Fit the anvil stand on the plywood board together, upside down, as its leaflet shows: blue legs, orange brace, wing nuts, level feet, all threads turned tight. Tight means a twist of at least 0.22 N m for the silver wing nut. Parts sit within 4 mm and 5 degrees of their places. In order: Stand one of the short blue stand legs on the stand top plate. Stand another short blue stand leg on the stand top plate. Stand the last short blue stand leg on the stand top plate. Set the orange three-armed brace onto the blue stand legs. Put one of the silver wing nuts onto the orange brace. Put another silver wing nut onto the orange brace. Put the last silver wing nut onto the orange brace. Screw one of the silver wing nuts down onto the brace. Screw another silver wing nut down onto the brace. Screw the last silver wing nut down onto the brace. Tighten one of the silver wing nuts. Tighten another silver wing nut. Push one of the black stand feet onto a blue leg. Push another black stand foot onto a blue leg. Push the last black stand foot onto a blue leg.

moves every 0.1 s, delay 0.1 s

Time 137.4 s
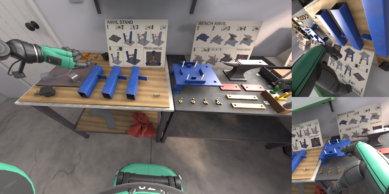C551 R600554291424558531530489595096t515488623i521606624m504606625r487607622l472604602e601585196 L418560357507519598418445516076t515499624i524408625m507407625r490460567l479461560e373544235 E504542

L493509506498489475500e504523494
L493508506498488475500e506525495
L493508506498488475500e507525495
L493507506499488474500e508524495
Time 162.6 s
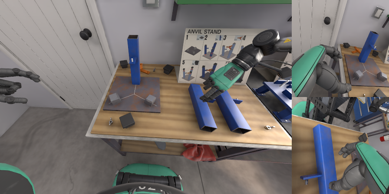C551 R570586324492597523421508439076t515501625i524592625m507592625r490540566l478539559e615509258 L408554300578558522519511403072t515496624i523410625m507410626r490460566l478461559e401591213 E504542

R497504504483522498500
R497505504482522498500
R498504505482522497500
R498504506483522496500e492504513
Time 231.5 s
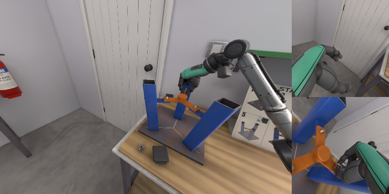C530 R550550353514595527413499549002t515535623i516560625m506545564r490542557l478541552e605559284 L393560256568558545549511413072t515496624i523410625m507410626r490460566l478461559e414599175 E485516

Rt500499500i500501500m500499501r500499501l500499501
Rt500498500i500502500
Rt500498500i500503500
Rt500497500i500503500
Rt500498500
Rt500497500m500500502r500500502l500500502
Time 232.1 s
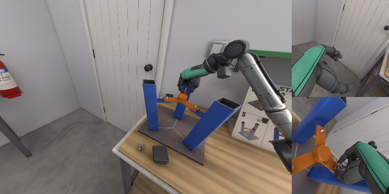C530 R550550353514595527413499549006t515532623i516563625m506544565r490542558l478540553e605559284 L393560256568558545549511413072t515496624i523410625m507410626r490460566l478461559e414599175 E485516

R500499499t500495501i499504501m500498504r500500504l500500503
R500496499t500494501i499504501m500498504l500500503
R500491499i499504500m500498504r499500503l500500503
R500484496m500500502
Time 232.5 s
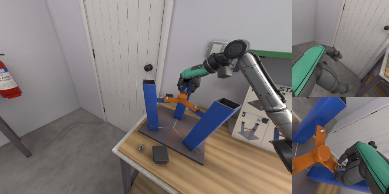C530 R550549353514595527413499549013t515527624i515567626m506542569r490541562l478540556e605558284 L393560256568558545549511413072t515496624i523410625m507410626r490460566l478461559e414599175 E485516

R500478492501499501500m500500502r500500502
R503474483m500501502r500500502l501500501
R506472475501499501500
R508472470m500501502r500499501e511486493
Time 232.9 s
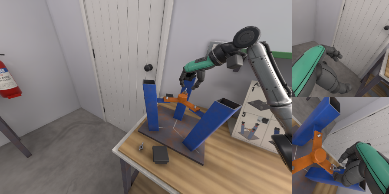C530 R550541349513595528413498548015t515526624i515569625m506542572r490541564l478540558e604556285 L393560256568558545549511413072t515496624i523410625m507410626r490460566l478461559e414599175 E485516

R508476469499500500500r500499501l500499501e516481488
R506483476499501499500e511484491
R504489485499501499500m500501501e505491496
R502495493
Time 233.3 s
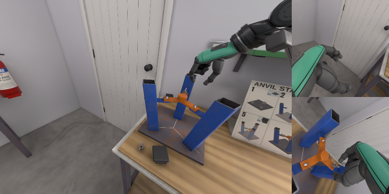C530 R553531337513595528413497549015t515525624i515569625m506543573r490540566l478539559e609549282 L393560256568558545549511413072t515496624i523410625m507410626r490460566l478461559e414599175 E485516

hold
hold
hold
R500498499 L500499499
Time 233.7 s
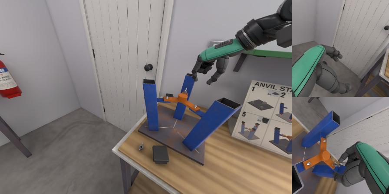C530 R554529335513595527413498549016t515525624i515569625m506543574r490540566l478539559e610548281 L393560255568558545549511413072t515496624i523410625m507410626r490460566l478461559e414599175 E485516

R500492498e497495501 L500493499e501494500
R500484498e497487499 L500484499501500500500e501486499
R501476498501500500500e497479498 L500477498e500479498
R500474498e495478499 L500475498e498477498
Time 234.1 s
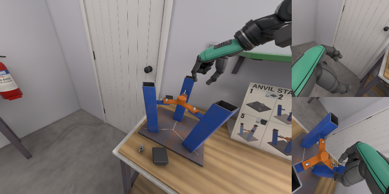C529 R553529336513595528413498549016t515525624i515569625m506543574r490540566l478539559e609549283 L393560257568558546549512414072t515496624i523410625m507410626r490460566l478461559e413599176 E485516

R500476500e495478499 L500476500e498476499
R499480501e497479497 L500479501e500477498
R499484502e498481495 L500483501e502479497
R500491502499500500500e500485494 L500490501499500500500e505482497
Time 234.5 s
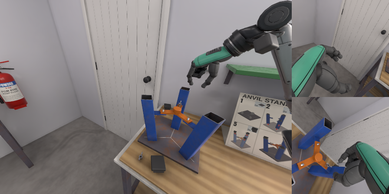C526 R552530342513595528413498548016t515525624i515569625m506543574r490540566l478539559e605552288 L391561262567558546549512414072t515496624i523410625m507410626r490460566l478461559e411601181 E485516

R500498502e499494497 L500498501
hold
hold
hold
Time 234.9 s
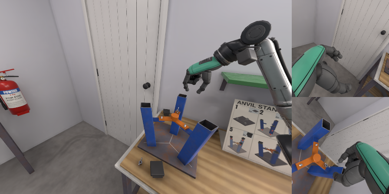C525 R551535346513595527412499548016t515525624i515569625m506543574r490540566l478539559e604555290 L390566265568558546549511414072t515496624i523410625m507410626r490460566l478461559e412603183 E485516

R500499499
B500500499
B501502493
B502505484
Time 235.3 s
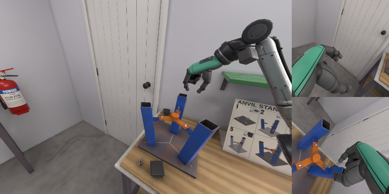C525 R551535346513595527412498548016t515525624i515569625m506543574r490540566l478539559e604554290 L390565265567558546549511414072t515496624i523410625m507410626r490460566l478461559e411603184 E485516

B503507475
B504509466
B505512457
B506514449
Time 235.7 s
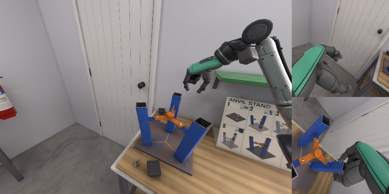C525 R551535346513595527412498548016t515525624i515569625m506543574r490540566l478539559e604554290 L390565265567558546549511414072t515496624i523410625m507410626r490460566l478461559e412603183 E485516

B507515442
B508517435
B508519430
B509520425
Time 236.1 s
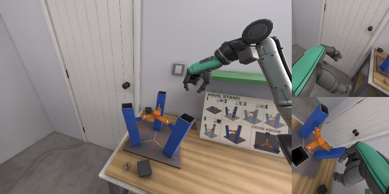C525 R551535346513595527412498548016t515525624i515569625m506543574r490540566l478539559e605554287 L390565265567558546549511414072t515496624i523410625m507410626r490460566l478461559e410603186 E485516

B510521422
B510522420
B510522419
B510521418
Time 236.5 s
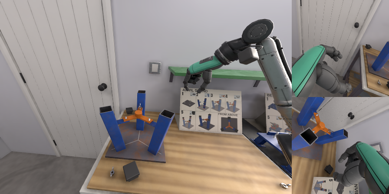C525 R551535346513595527412498548016t515525624i515569625m506543574r490540566l478539559e605554287 L390565265567558546549511414072t515496624i523410625m507410626r490460566l478461559e410603186 E485516

B510521419
B510521422
B510520426
B509519430
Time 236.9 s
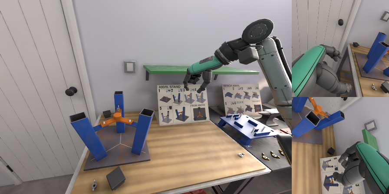C525 R551535346513595527412498548016t515525624i515569625m506543574r490540566l478539559e605554287 L390565265567558546549511414072t515496624i523410625m507410626r490460566l478461559e410603186 E485516

B508517436
B507515442
B506514449
B505512457
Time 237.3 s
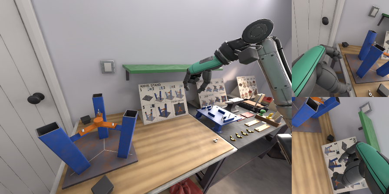C525 R551535346513595527412498548016t515525624i515569625m506543574r490540566l478539559e605554288 L390565265567558546549511414072t515496624i523410625m507410626r490460566l478461559e410603185 E485516

B504509466
B503507475
B501505484
hold
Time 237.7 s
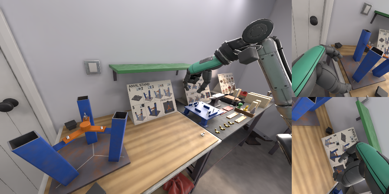C525 R551535346513595527412498548016t515525624i515569625m506543574r490540566l478539559e604554289 L390565265567558546549511414072t515496624i523410625m507410626r490460566l478461559e411603183 E485516

hold
hold
hold
hold
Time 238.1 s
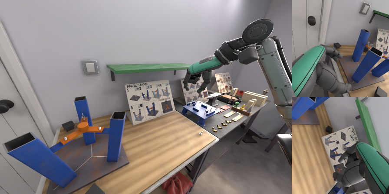C525 R551535346513595527412498548016t515525624i515569625m506543574r490540566l478539559e604554290 L390565265567558546549511414072t515496624i523410625m507410626r490460566l478461559e411603183 E485516

hold
hold
hold
R503505502499501501500e508498493
R508511505498502502500e514497486
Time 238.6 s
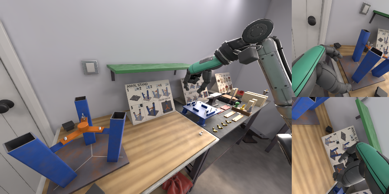C525 R551535346513595527412498548016t515525624i515569625m506543574r490540566l478539559e604554290 L390565265567558546549511414072t515496624i523410625m507410626r490460566l478461559e412603183 E485516

R515519509497504503500e516502482
R520527512496505505500e517506479
R523536515495506505500
R525540517494507505500e513511479
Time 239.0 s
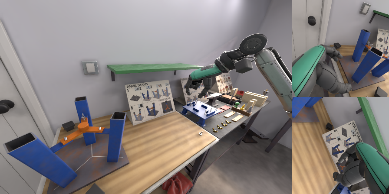C525 R556543349510597522415497553016t515525624i515569625m506543574r490540566l478539559e611555283 L390565265567558546549511414072t515496624i523410625m507410626r490460566l478461559e412603183 E485516

R526542517494507505500e511511480
R527542516495507504500e510509481
R527543516496508502500
R526543515496508502500
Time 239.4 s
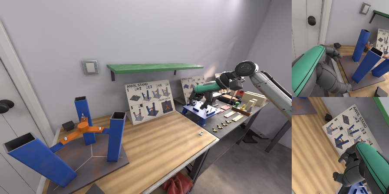C525 R568563357504599512422496563016t515525624i515569625m506543574r490540566l478539559e616560273 L390565265567558546549511414072t515496624i523410625m507410626r490460566l478461559e412603183 E485516

R525543515496508502500
R524543514497508502500
R524544514497509502500
R525545513497509501500
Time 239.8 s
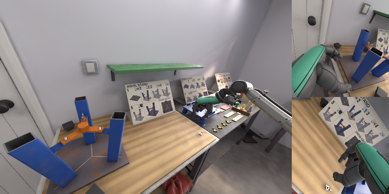C525 R578580363502600507430497571016t515525624i515569625m506543574r490540566l478539559e617563270 L390565265567558546549511414072t515496624i523410625m507410626r490460566l478461559e412603183 E485516

R524544512497510501500
R523544511498510501500
R521540510499509501500
R518535508499508500500
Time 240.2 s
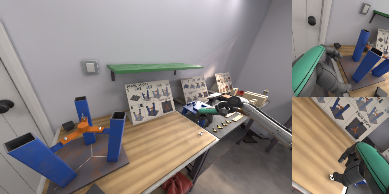C525 R589602369500600501442499581016t515525624i515569625m506543574r490540566l478539559e615570268 L390565265567558546549511414072t515496624i523410625m507410626r490460566l478461559e412603183 E485516

R513525506499506500500
R508515504500504500500
R503506502500502500500
hold
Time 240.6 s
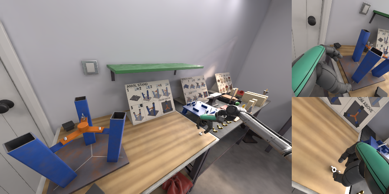C525 R594611371500600500448500586016t515525624i515569625m506543574r490540566l478539559e614573269 L390565265567558546549511414072t515496624i523410625m507410626r490460566l478461559e412603183 E485516

R500500500
hold
hold
R500503500
R501507500
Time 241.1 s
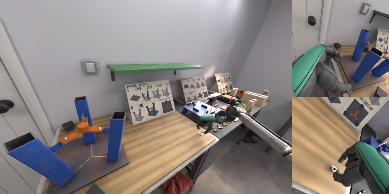C525 R594612371500600500449500586016t515525624i515569625m506543574r490540566l478539559e614573269 L390565265567558546549511414072t515496624i523410625m507410626r490460566l478461559e412603183 E485516

R501511500500501500500
R502514501
R501514500
R501511500
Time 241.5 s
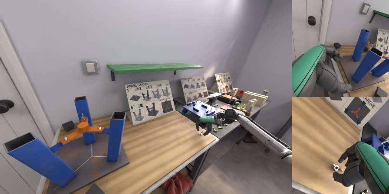C525 R595616371500600500449500586016t515525624i515569625m506543574r490540566l478539559e613574269 L390565265567558546549511414072t515496624i523410625m507410626r490460566l478461559e412603183 E485516

R500507500
R500503500
R500501500
hold
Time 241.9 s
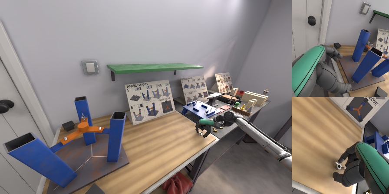C525 R595619372500600500449500586016t515525624i515569625m506543574r490540566l478539559e613576269 L390565265567558546549511414072t515496624i523410625m507410626r490460566l478461559e412603183 E485516

hold
Rt500505500i500496500
R500500500
Ri500496500
Rt500505500i500496500
Ri500496500
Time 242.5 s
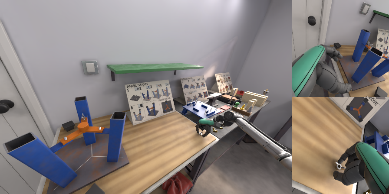C525 R595619371500600500450500586010t515529624i515566625m506543574r490540566l478539559e613576269 L390565265567558546549511414072t515496624i523410625m507410626r490460566l478461559e412603183 E485516

Rt500504500i500495500
Rt501505500i501495500
Rt501505500i501495500
Rt500501499i500498499
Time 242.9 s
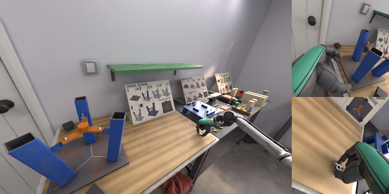C525 R595619371500600500450500586004t515533625i515562626m506543574r490540566l478539559e613576269 L390565265567558546549511414072t515496624i523410625m507410626r490460566l478461559e412603183 E485516

R500500500t501506498i501493498m500500499r500500499
R500496500t501511496i502489496m500500497r500500497l501500497
R500491500t501514495i502487495
R497482500t501509497i501492497m500500497r500500497
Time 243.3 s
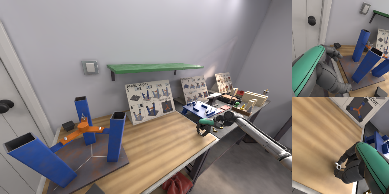C525 R595619371500600500449500586003t515534624i516560625m506544573r490540565l478539558e613575268 L390565265567558546549511414072t515496624i523410625m507410626r490460566l478461559e412603183 E485516

R493476499500499502500t500505499i500496499m500500497r500500497l501501498
R483472499499499505500t501505499m500500497l501501498
R473471499498498508500m500500497r500500497l500500498
R463472498497497511500m500500497r500501498l500501498
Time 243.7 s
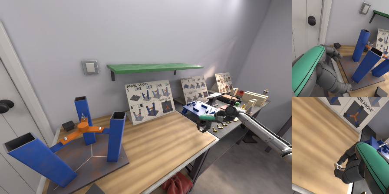C525 R590608371495600499449498586003t515534624i516560625m507544569r490540561l479540555e613573270 L390565265567558546549511414072t515496624i523410625m507410626r490460566l478461559e412603183 E485516

R456473497496496513500
R453473496496496513500
R453472495496496512500
R453472494496496510500
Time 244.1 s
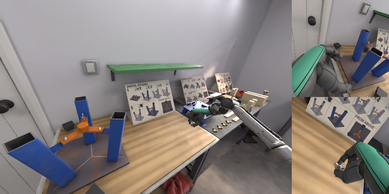C525 R573598369479598494445494583003t515534624i516560625m507544566r490541559l479541553e610574274 L390565265567558546549511414072t515496624i523410625m507410626r490460566l478461559e412603183 E485516

R453471493496496509500
R453471493495497508500
R453471493495497506500
R453470492496497505500
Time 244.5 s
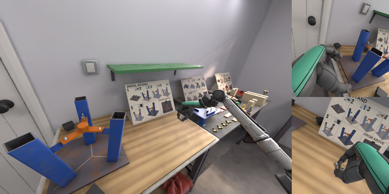C525 R549584366466593485441492580003t515534624i516560625m507544566r490541559l479541553e602575283 L390565265567558546549511414072t515496624i523410625m507410626r490460566l478461559e412603183 E485516

R454470491497497504500
R454471490497498502500
R453471490497499500500
R452470489
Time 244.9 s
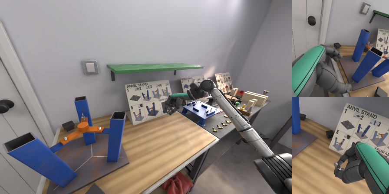C525 R531573362463591479439493579003t515534624i516560625m507544566r490541559l479541553e596574289 L390565265567558546549511414072t515496624i523410625m507410626r490460566l478461559e412603183 E485516

R453471488500500499500
R453472486500501497500
R452473486501502496500
R451474484502503496500
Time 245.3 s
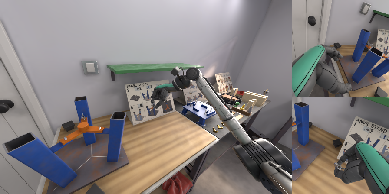C525 R511560357466591478439496579003t515534624i516560625m507544566r490541559l479541553e585570298 L390565265567558546549511414072t515496624i523410625m507410626r490460566l478461559e412603183 E485516

R451475482503504495500
R451478481505504494500
R451481479506505494500e468478514
R450486476507506494500
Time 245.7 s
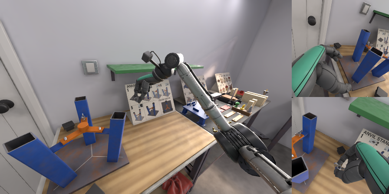C525 R490550349472595484443497582003t515534624i516560625m507544566r490541559l479541553e571563306 L390565265567558546549511414072t515496624i523410625m507410626r490460566l478461559e412603183 E485516

R450492474508505493500
R452501472507504492500
R456511472507504491500
R463523473505502490500t500506498i501494498r500501499
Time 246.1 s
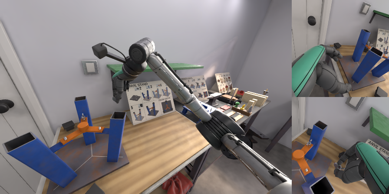C525 R469547339482598496449494586003t515534624i516560625m507544566r490541559l479541553e556554309 L390565265567558546549511414072t515496624i523410625m507410626r490460566l478461559e412603183 E485516

R470531475503500490500t500505498m500501499e477494499
R480533480501500492500t500506498i501493498e488493500
R489530486499500494500i501494498e493499499
R495522493499499496500t501507498i501493498m500500499l500500499
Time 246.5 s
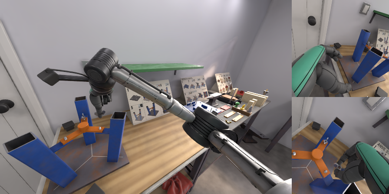C525 R456560328497600501450498587003t515534624i516560625m507545565r490542558l479541553e545552309 L390565265567558546549511414072t515496624i523410625m507410626r490460566l478461559e412603183 E485516

R498512497t501505499i501495499
R499505499
R500501500
Rm500500501l500500501
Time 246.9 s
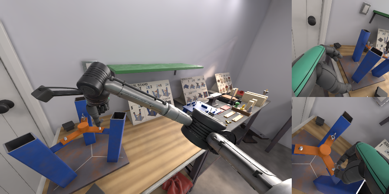C525 R455566327500600501449499586003t515534624i516560625m507545565r490542558l478541552e545554309 L390565265567558546549511414072t515496624i523410625m507410626r490460566l478461559e412603183 E485516

hold
hold
R500503500
R500506501502500501500
R501507501
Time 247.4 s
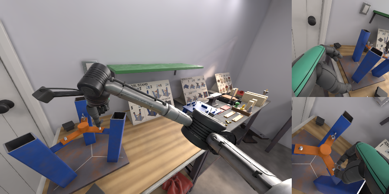C525 R455567327499600502449498586003t515534624i516560625m507545566r490542558l478541553e545555309 L390565265567558546549511414072t515496624i523410625m507410626r490460566l478461559e412603183 E485516

R501506500
R500505500
R500505500
R500504500
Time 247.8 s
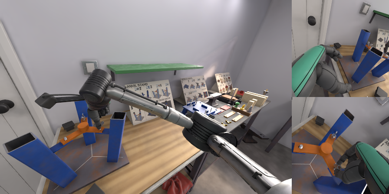C525 R455570327499600502449497586003t515534624i516560625m507545566r490542558l478541553e546556308 L390565265567558546549511414072t515496624i523410625m507410626r490460566l478461559e412603183 E485516

R500503500
R500503500
R501503500
R501502500
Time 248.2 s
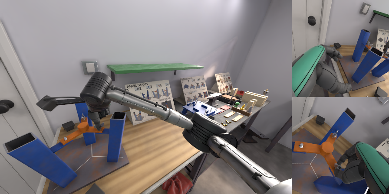C525 R455571327499600502449498586003t515534624i516560625m507545566r490542558l478541553e546557308 L390565265567558546549511414072t515496624i523410625m507410626r490460566l478461559e412603183 E485516

R500502500
hold
Rt501507499i500493498
Rt501508498i501491497m500500499r500501499l501500499
Rt501509498i501490497m500500498
R501501500t502510496i502489496r499501498l500501498 E502501
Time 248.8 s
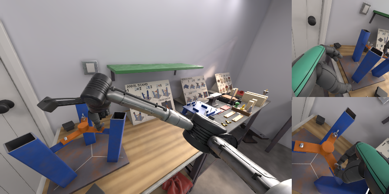C525 R454571327499600502449497586002t515535624i516559625m507545565r490543558l479541552e546557308 L390565265567558546549511414072t515496624i523410625m507410626r490460566l478461559e412603183 E485516

Rm500500498 E518509
E548522
Rt501510497 E581536
E604546
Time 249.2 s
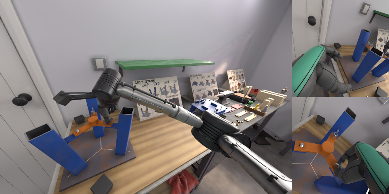C529 R471570333499600503463497593001t516535623i516559625m507545563r489543556l478542551e559555300 L398564282574558534535511407072t515496624i523410625m507410626r490460566l478461559e406601198 E494520

E610549
E595543
E564529
hold
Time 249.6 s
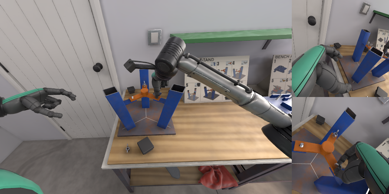C540 R517566337500600503504497600001t516536624i516559625m507545563r489543556l478542551e584551271 L429559320581558502495511401072t515496624i523410625m507410626r490460566l478461559e403597239 E518531

hold
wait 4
Rt501508498i501491497
Rt500503499i500496499
Rt500499500i500501500
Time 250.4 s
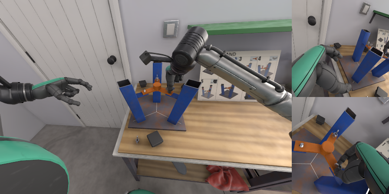C541 R522565336501600502509497600004t515534624i516561625m507545563r489543556l478542551e586551268 L433559323581558498490511401072t515496624i523410625m507410626r490460566l478461559e403597244 E521532

Rt500499500i500501500
Rt500498500i500501500
Rt500498500i500502500
Rt500497500i500503500
Ri500503500
Rt500498500m500500502r500499501l500499501
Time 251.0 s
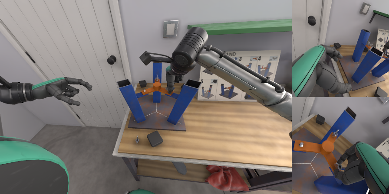C541 R522566336501600502509498600008t515531624i516564625m507545563r489543556l478542551e586551268 L433559323581558498490511401072t515496624i523410625m507410626r490460566l478461559e403597244 E521532

Rt500498500m500499506r500500503l500500503
Rt500497500i499501500r500498506l500499504
R500497500t500495500i499504500m500500503r500499503l501498506
R500493500t500497500i499502500m500498504r501497504
